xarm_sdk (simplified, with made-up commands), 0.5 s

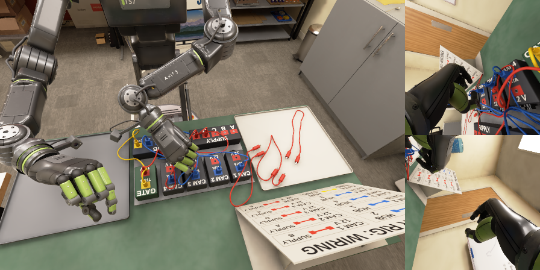R 733 -123 246, 81 34 -48, -1 82 57, 13, tips 15 27 124, 15 67 125, 6 43 74, -10 41 66, -22 39 59. L 601 62 131, 2 56 -83, -96 -22 -16, 12, tips 17 -28 106, 18 -66 108, 6 -44 75, -10 -40 66, -21 -39 60. Base. Camera 848 23 625, -54 16 -82, 21 98 5
right.set_servo_cartesian([732.8, -122.9, 245.8, 129.9, 42.2, 142.1])
right.set_gripper_position(117)
right.move_thumb(14.6, 26.9, 124.1)
right.move_index(15.0, 67.0, 125.3)
right.move_middle(6.0, 43.2, 74.4)
right.move_ring(-9.8, 40.5, 65.6)
right.move_little(-21.6, 38.7, 59.3)
left.set_servo_cartesian([600.8, 62.4, 130.7, -168.8, 32.2, -71.2])
left.set_gripper_position(104)
left.move_thumb(17.2, -28.0, 106.4)
left.move_index(17.6, -66.0, 108.0)
left.move_middle(6.4, -43.7, 74.6)
left.move_ring(-9.6, -40.3, 65.9)
left.move_little(-21.2, -38.8, 59.6)
base.move(0.0, 0.0, 0.0)

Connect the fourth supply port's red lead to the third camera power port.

right.set_servo_cartesian([732.8, -122.6, 246.2, 129.9, 42.2, 142.2])
right.set_gripper_position(115)
right.move_thumb(14.8, 27.1, 124.1)
right.move_index(14.7, 66.7, 125.2)
right.move_middle(6.0, 43.2, 74.6)
right.move_ring(-9.9, 40.5, 65.5)
right.move_little(-21.4, 38.7, 59.3)
left.set_servo_cartesian([600.5, 62.0, 99.0, -168.3, 36.4, -74.1])
left.set_gripper_position(110)
left.move_thumb(17.1, -27.3, 106.3)
left.move_index(17.6, -65.8, 108.0)
left.move_middle(6.4, -43.7, 74.2)
left.move_ring(-9.7, -40.6, 65.7)
left.move_little(-21.0, -38.8, 59.6)
base.move(0.1, -0.1, 0.0)
